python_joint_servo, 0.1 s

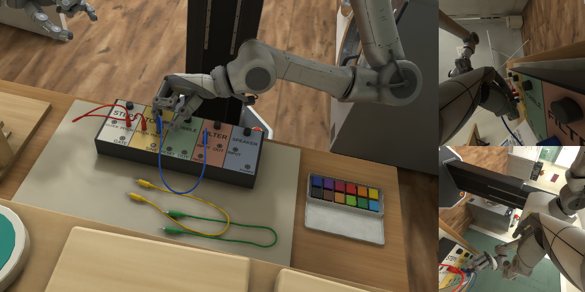R joints 7 65 1 125 145 -86 -145, 382 -231 972, 24 90 -35, -97 26 1, 39, tips 13 13 128, 16 89 130, 6 47 80, -11 44 72. L joints 27 39 -62 132 29 -39 -55, 478 -40 838, 73 -43 -53, 51 86 0, 0, tips 18 -40 123, 19 -60 124, 7 -49 67, -11 -46 60. Torso joints 677. Base. Camera 1006 137 1466, -62 -5 -78, -20 98 10
right.servo_j([0.117, 1.142, 0.025, 2.179, 2.527, -1.497, -2.523])
right.gripper.move(0.039)
right.move_thumb(0.013, 0.013, 0.128)
right.move_index(0.016, 0.089, 0.130)
right.move_middle(0.006, 0.047, 0.080)
right.move_ring(-0.011, 0.044, 0.072)
left.servo_j([0.464, 0.683, -1.075, 2.304, 0.504, -0.676, -0.957])
left.gripper.move(0.000)
left.move_thumb(0.018, -0.040, 0.123)
left.move_index(0.019, -0.060, 0.124)
left.move_middle(0.007, -0.049, 0.067)
left.move_ring(-0.011, -0.046, 0.060)
torso.move(0.677)
base.move(0.000, 0.000, 0.000)

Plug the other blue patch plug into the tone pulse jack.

left.servo_j([0.464, 0.683, -1.076, 2.302, 0.505, -0.674, -0.958])
left.move_thumb(0.019, -0.054, 0.117)
left.move_index(0.022, -0.047, 0.117)
left.move_ring(-0.011, -0.047, 0.060)
